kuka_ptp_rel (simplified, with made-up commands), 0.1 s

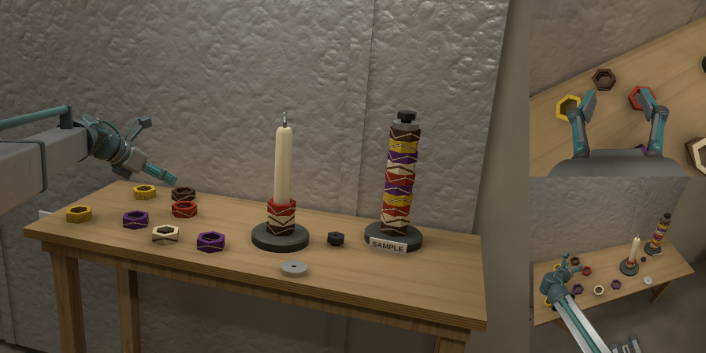R joints -21 84 220 227 -51 -55 -110, 1053 237 90, 71 -40 -57, -49 -87 0, 70. Torso joints 567. Camera -42 -410 506, 90 31 -31, 34 -94 3

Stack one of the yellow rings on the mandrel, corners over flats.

PTP_REL {A1 -0.60, A2 -0.10, A3 4.7, A4 4.7, A5 0.72, A6 1.59, A7 -1.35}
